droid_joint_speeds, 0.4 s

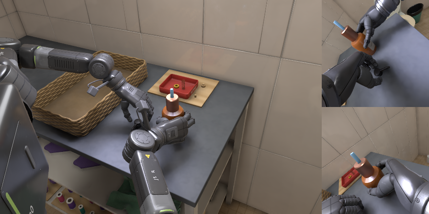R joints 57 -10 -89 84 -11 -56 147, 421 318 894, 16 89 -42, 98 -18 0, 64, tips 15 8 124, 24 87 125, 6 88 125, -10 43 56, -22 42 51. L joints 115 109 -128 125 86 -45 -20, 310 391 850, 0 0 -100, -84 55 0, 37, tips 15 -20 124, 21 -72 126, 4 -73 126, -13 -73 122, -28 -76 109. Torso joints 271. Base. Camera 261 -326 1472, 15 77 -63, 97 -24 -7

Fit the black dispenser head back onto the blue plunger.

[-0.01, 0.00, 0.00, -0.01, -0.01, 0.01, 0.01, 0.49, 0.000, 0.000, 0.000, 0.000, 0.000, 0.000, 0.000, 0.000, 0.000, 0.000, 0.000, 0.000, 0.000, 0.000, 0.000, -0.03, -0.04, -0.07, -0.04, -0.02, 0.10, -0.02, 0.75, 0.000, -0.011, 0.000, 0.000, 0.021, 0.000, 0.000, 0.020, 0.000, 0.000, 0.021, 0.000, 0.000, 0.018, 0.000, 0.004, 0.000, 0.000, 0.000]
